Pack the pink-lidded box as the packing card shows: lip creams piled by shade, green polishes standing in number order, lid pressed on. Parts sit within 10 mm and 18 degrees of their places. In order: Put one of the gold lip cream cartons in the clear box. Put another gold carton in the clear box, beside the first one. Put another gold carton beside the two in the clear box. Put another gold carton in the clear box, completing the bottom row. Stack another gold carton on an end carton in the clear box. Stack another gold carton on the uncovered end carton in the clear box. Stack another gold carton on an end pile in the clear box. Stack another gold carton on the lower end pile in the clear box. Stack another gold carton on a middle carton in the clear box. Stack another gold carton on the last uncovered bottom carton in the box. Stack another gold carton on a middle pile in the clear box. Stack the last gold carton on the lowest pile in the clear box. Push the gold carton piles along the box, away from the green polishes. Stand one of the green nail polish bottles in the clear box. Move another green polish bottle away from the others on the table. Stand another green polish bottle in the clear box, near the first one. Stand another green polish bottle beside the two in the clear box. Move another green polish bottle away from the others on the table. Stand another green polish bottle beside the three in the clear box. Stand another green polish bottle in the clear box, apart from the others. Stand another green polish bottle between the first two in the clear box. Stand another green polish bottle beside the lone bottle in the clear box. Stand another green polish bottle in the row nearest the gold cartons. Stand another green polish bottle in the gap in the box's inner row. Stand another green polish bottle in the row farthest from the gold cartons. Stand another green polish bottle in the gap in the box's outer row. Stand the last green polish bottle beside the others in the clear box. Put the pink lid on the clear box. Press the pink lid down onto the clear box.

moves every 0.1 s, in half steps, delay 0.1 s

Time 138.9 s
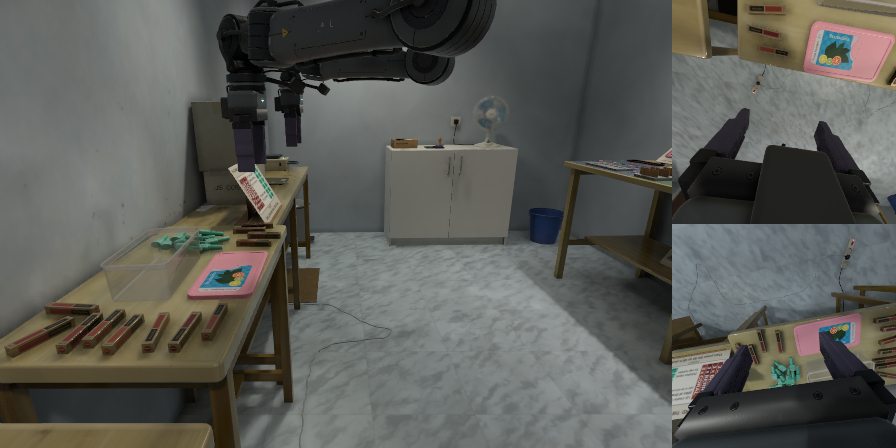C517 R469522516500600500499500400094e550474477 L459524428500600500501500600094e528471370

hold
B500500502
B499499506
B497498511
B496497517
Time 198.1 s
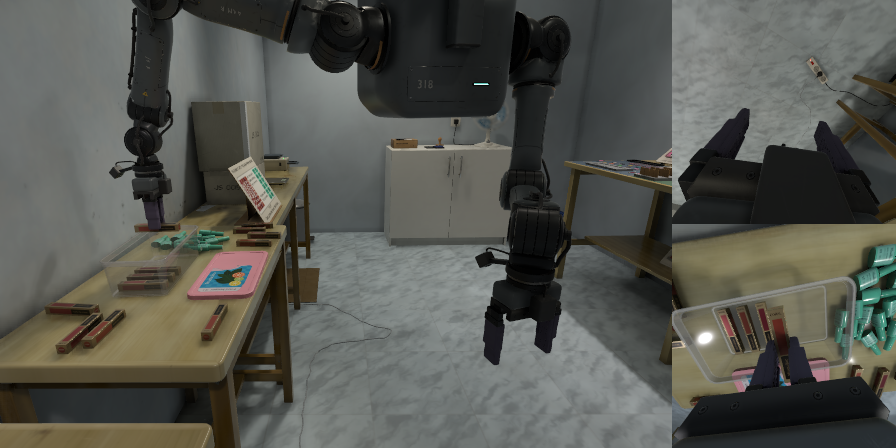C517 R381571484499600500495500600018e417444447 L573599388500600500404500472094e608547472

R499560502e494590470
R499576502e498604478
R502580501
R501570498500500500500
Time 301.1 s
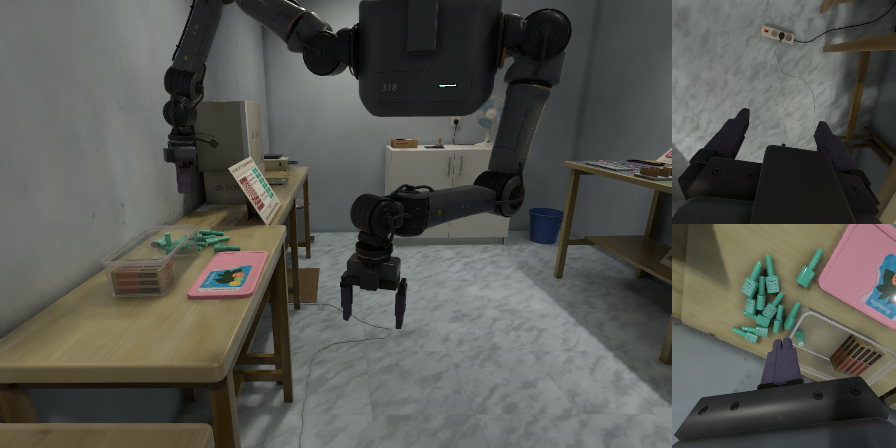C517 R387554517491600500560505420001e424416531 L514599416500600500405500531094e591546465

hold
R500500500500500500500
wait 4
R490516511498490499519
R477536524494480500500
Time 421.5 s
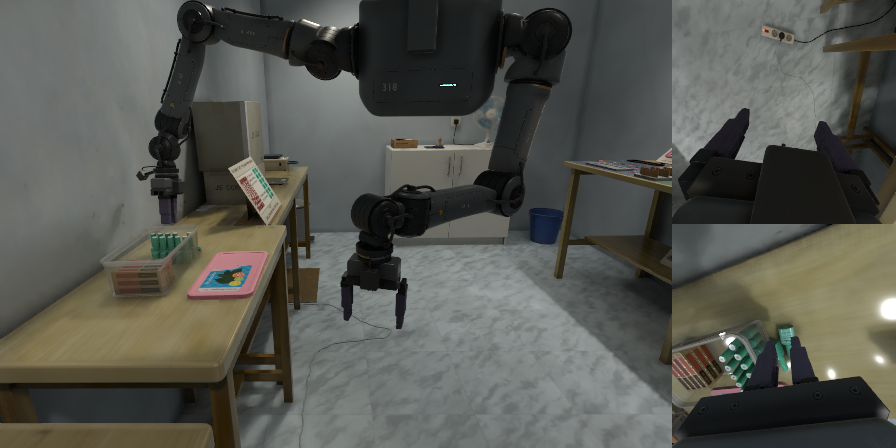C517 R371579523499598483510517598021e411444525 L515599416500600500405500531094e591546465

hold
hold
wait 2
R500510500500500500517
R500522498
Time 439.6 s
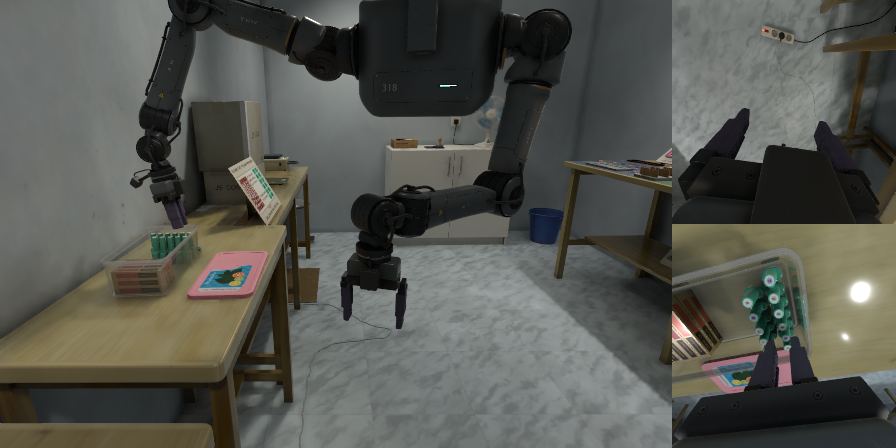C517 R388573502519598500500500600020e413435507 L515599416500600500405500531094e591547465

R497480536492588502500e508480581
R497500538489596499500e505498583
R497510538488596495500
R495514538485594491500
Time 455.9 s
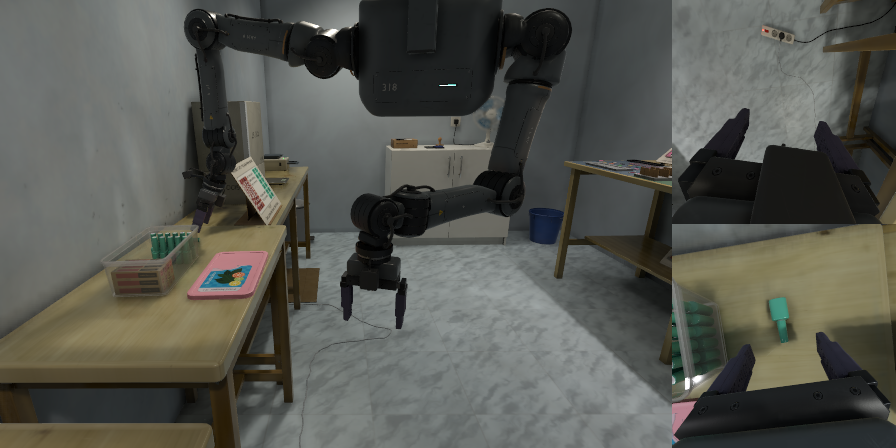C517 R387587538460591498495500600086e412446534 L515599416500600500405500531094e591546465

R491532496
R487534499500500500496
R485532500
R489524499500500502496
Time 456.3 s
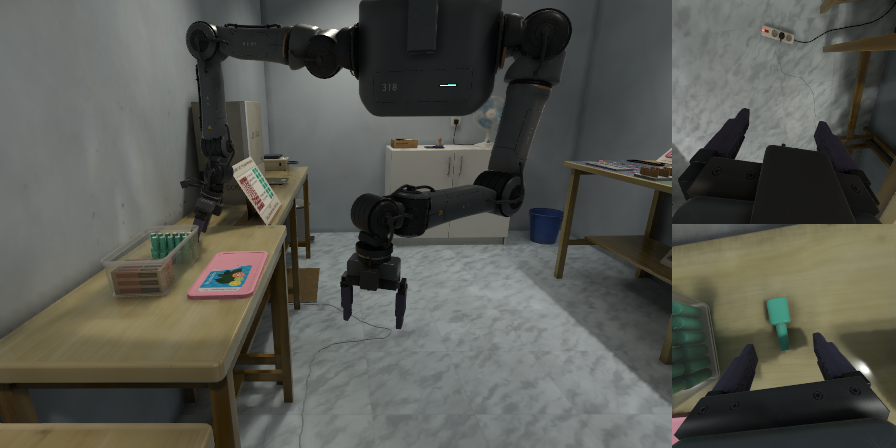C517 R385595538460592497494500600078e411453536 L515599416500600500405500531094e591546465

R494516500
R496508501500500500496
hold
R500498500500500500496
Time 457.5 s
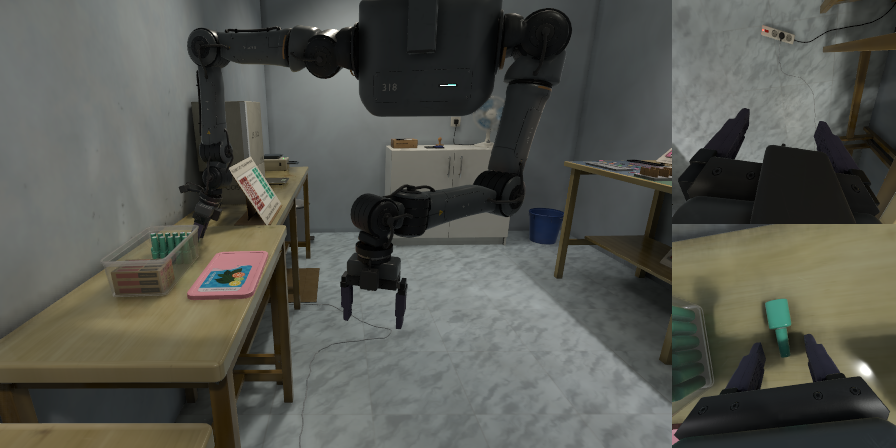C517 R384598538459591497494500600056e411457538 L515599416500600500405500531094e591546465

hold
R500500500500500500497
hold
R500500500500500500497
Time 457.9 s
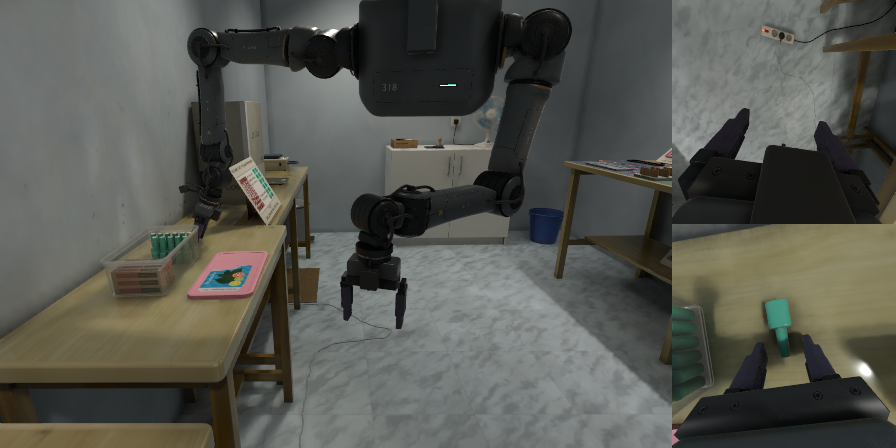C517 R384598538459591497494500600050e411457538 L515599416500600500405500531094e591546465

hold
R500500500500500500497
hold
R500500500500500500497
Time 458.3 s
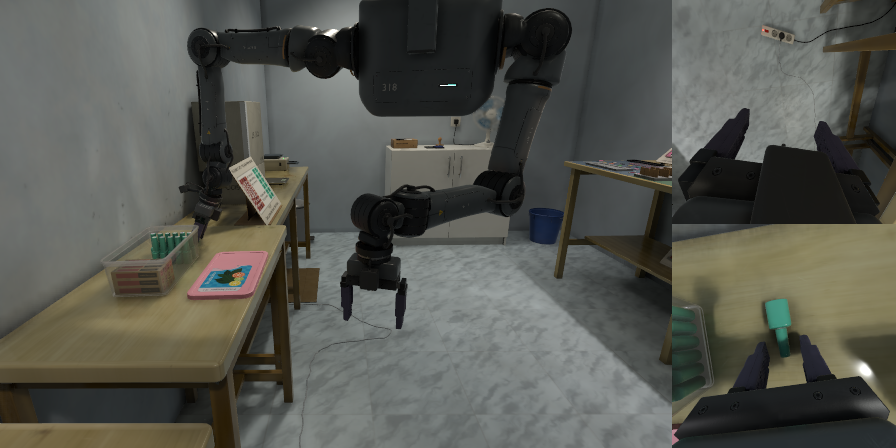C517 R384598538459591497494500600044e411457538 L515599416500600500405500531094e591546465

hold
R500500500500500500497
hold
R500500500500500500497
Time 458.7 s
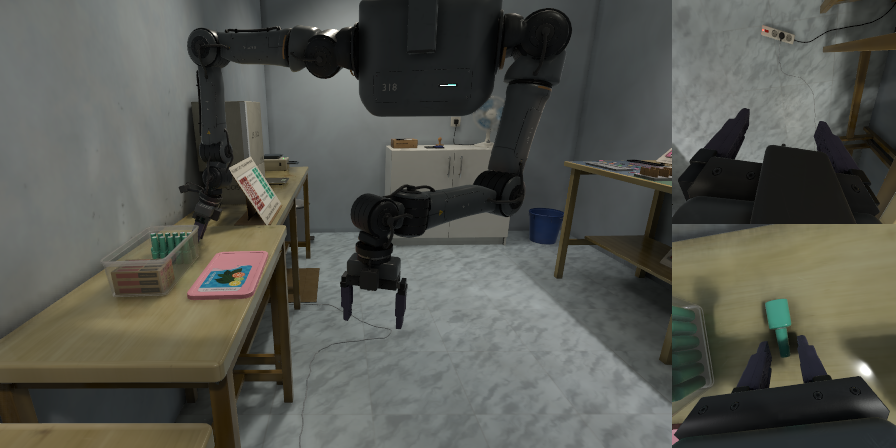C517 R384598538459591497494500600038e411457538 L515599416500600500405500531094e591546465

hold
R500500500500500500497
hold
R500500500500500500497
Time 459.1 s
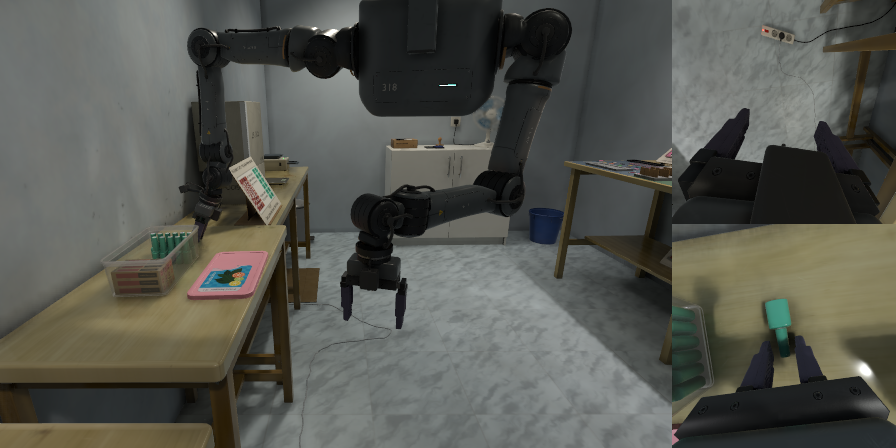C517 R384598538459591497494500600032e411457538 L515599416500600500405500531094e591546465

hold
R500500500500500500497
hold
R500500500500500500497
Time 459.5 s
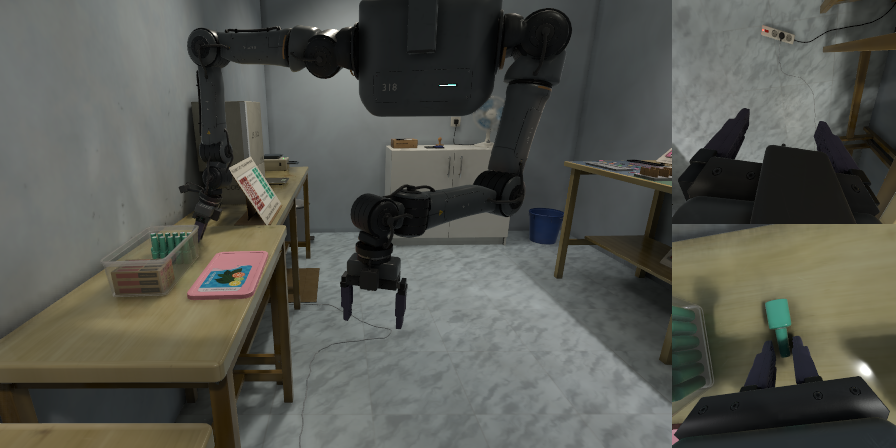C517 R384598538459591497494500600026e411457538 L515599416500600500405500531094e591546465

hold
R500500500500500500497
hold
R500500500500500500497
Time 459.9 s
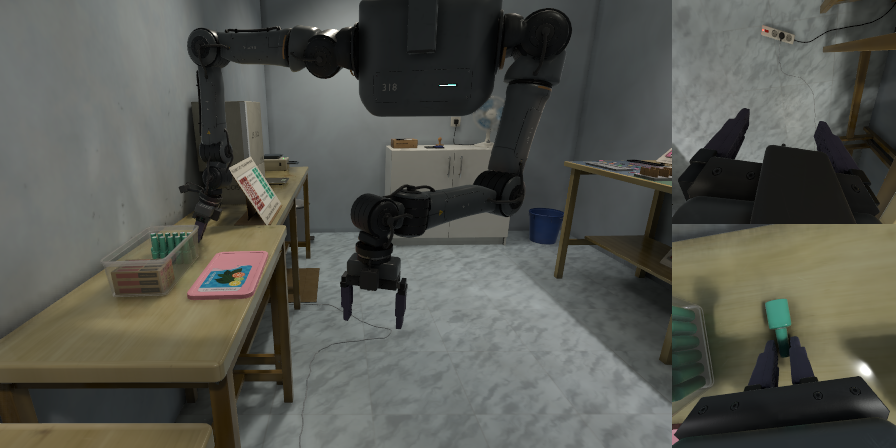C517 R384598538459591497494500600020e411457538 L515599416500600500405500531094e591546465

hold
R500500500500500500497
hold
R500500500500500500497
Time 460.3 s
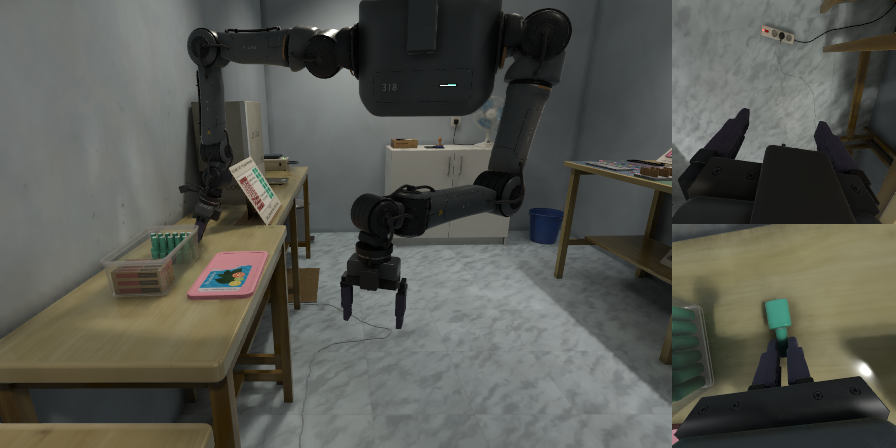C517 R384598538459591497494500600014e411457538 L515599416500600500405500531094e591546465

hold
hold
R500500500500500500496
R500500500500500500509
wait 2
R500494500
R500476500500500502500
R500454500501500506500
R498430500500500508500
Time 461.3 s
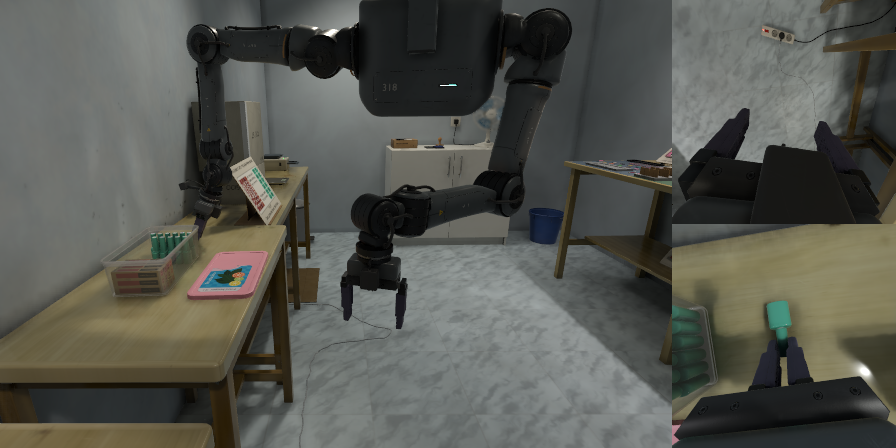C517 R384595538459591498494500600014e411455537 L515599416500600500405500531094e591546465

R498414500498500509500
R498406499500500506500
R495404489
R483408467499500490500
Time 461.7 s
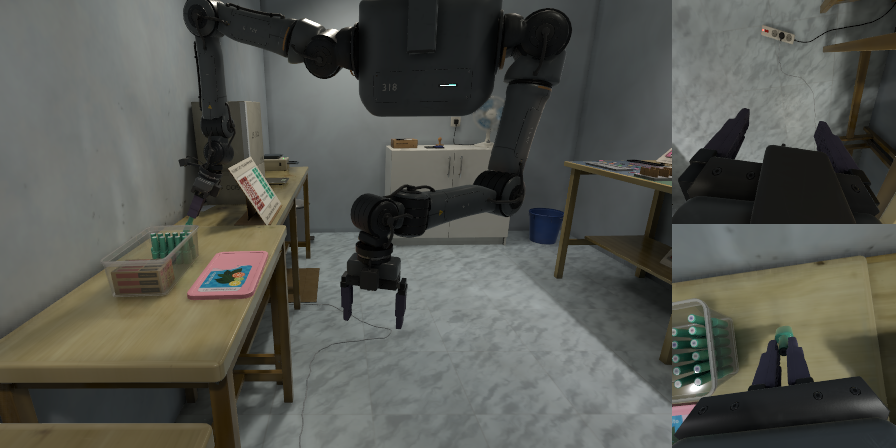C517 R383575537453588498494500600014e413439531 L515599416500600500405500531094e591546465

R470416446500500477500e537410451
R462436431502500467500e531434451
R462456429503502462500
R466476440502502467500
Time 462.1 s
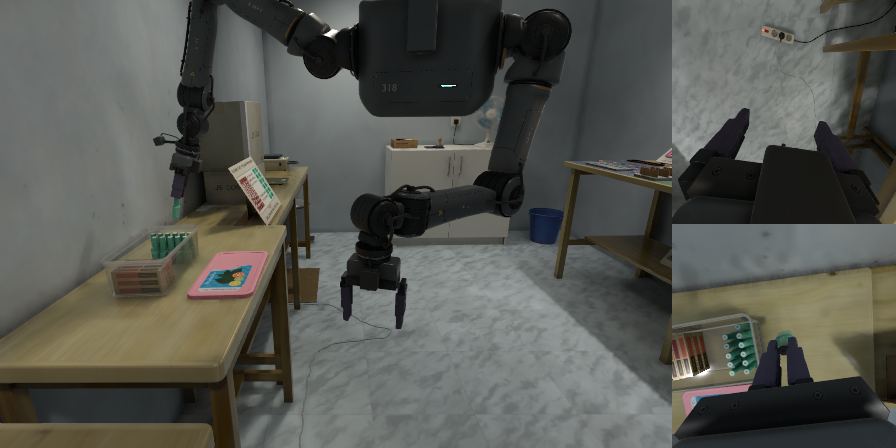C517 R377558525470596498494500600014e420421521 L514599416500600500405500531094e591547465

R477492456502502475500
R488498476501500487500
R493500489499500496500
hold
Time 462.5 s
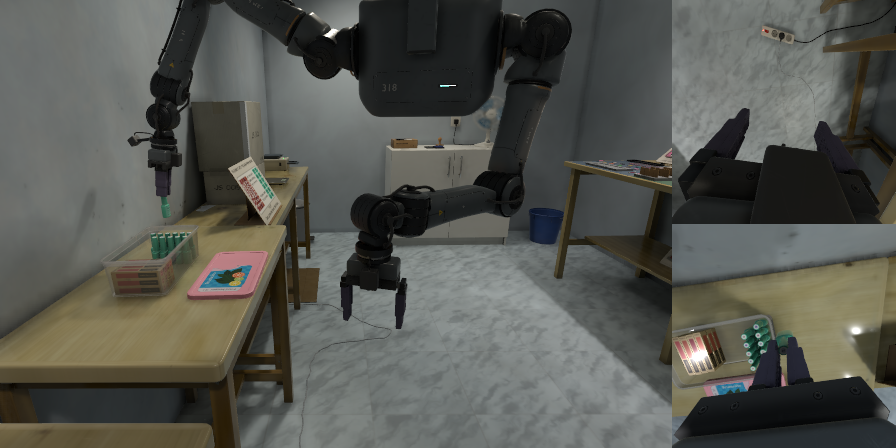C517 R373556517485599499495500600014e420420518 L514599416500600500405500531094e591547465

R500500498500500500500
hold
hold
hold
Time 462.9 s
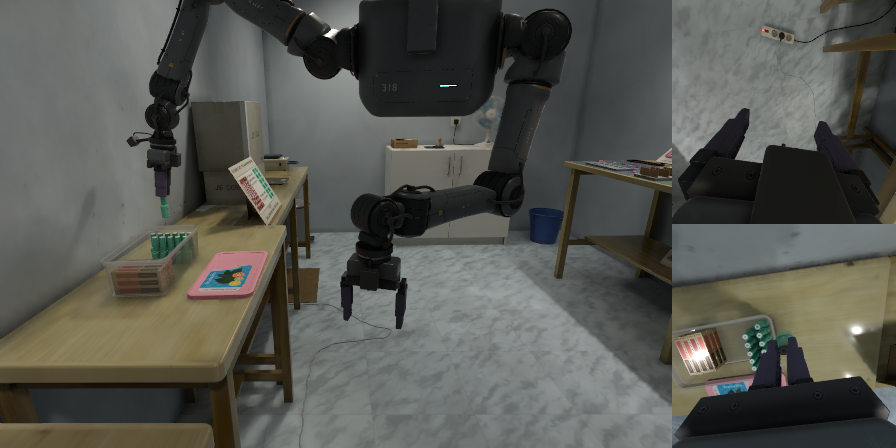C517 R372556517486599499496500600014e420420518 L515599416500600500405500531094e591547465

R496500483
R492500461
R488500437500500502500
R487502423e495508470
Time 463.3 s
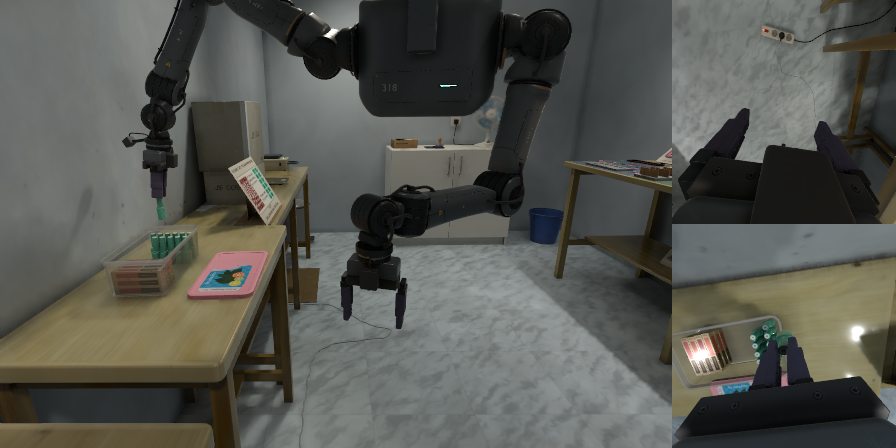C517 R371556511486599499496500600014e420421517 L515599416500600500405500531094e591547465

R484502421499500504500e494512468
R486504429e494514475
R493516454
R497528480
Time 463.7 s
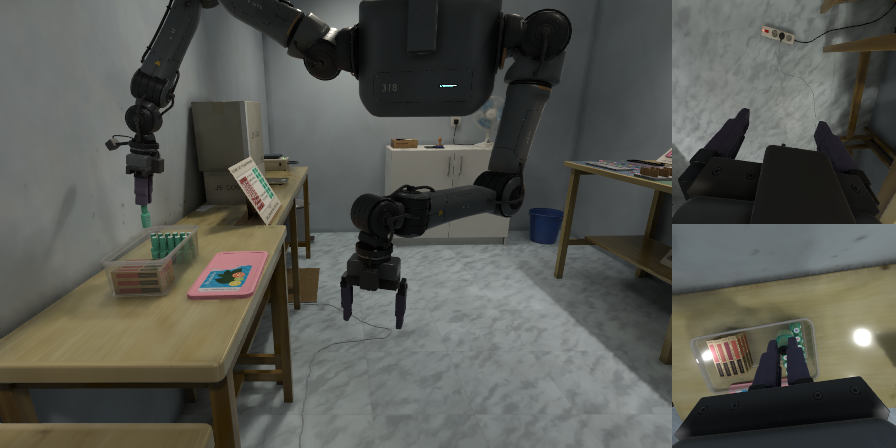C517 R368557494483599499495500600014e418423511 L515599416500600500405500531094e591547465

R499540496
R500548500
R500556500
R500558500
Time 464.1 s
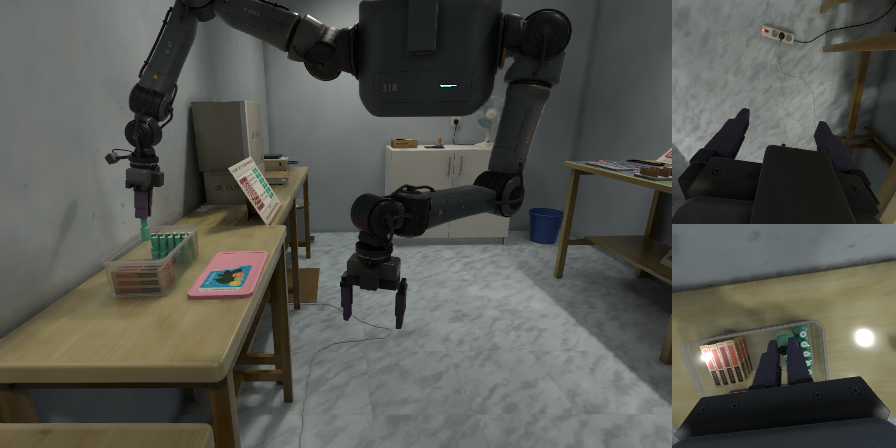C517 R368567493484599499495500600014e415431510 L515599416500600500405500531094e591547465

R500554502e483548498
R500548500e487540499
R500540500e490536501
R500534500
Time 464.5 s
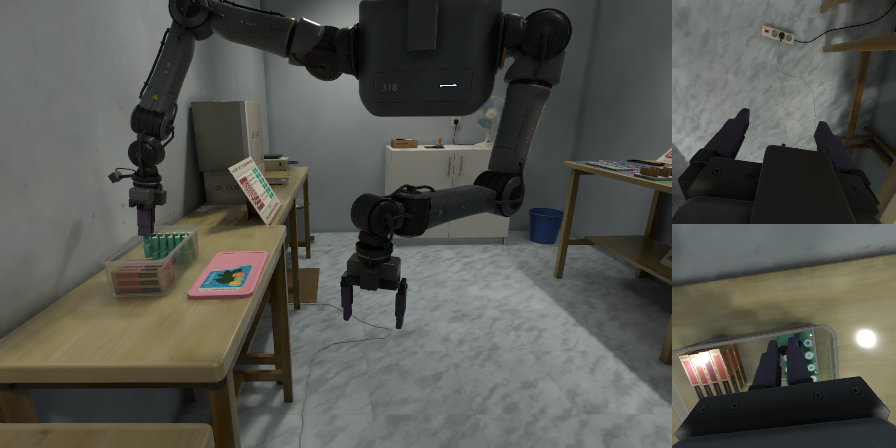C517 R368579493484599499495500600014e411441511 L515599416500600500405500531094e591546465

R500524500
R500514500
hold
hold
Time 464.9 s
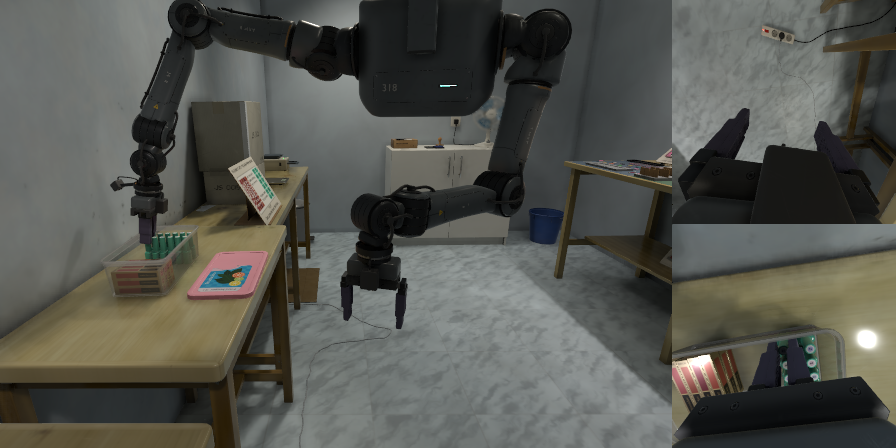C517 R368583494483599499495500600014e410446511 L514599416500600500405500531094e591547465

hold
R500502498500500500515
R500502498500500500506
hold
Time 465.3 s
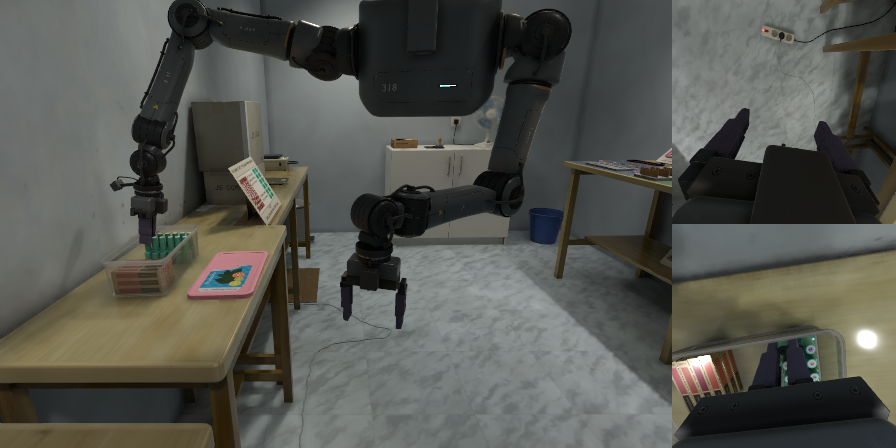C517 R368583493483599499495500600014e410447511 L514599416500600500405500531094e591547465

hold
hold
R500500502500500500497
R500496502
